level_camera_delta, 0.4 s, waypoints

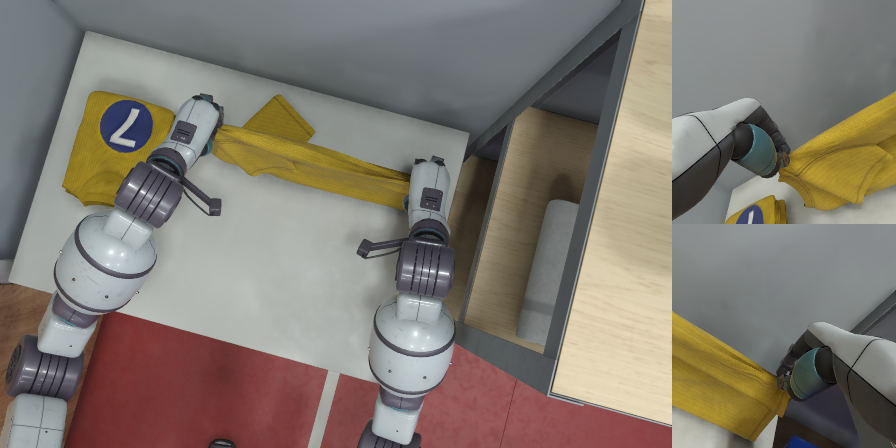R 161 1164 169, 5 97 22, 25 -22 94, 0, tips 22 55 151, 30 71 154, 6 66 152. L -228 1159 275, 5 97 22, -25 23 -94, 0, tips 19 -53 151, 26 -69 154, 6 -67 153. Base. Camera 2134, 0 100 8, 100 0 0

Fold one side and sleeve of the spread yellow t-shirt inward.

R501492504516500495500t504526487i499479490m500494497 L500493503515500496500t507472487i502522491m501508496 B500500500
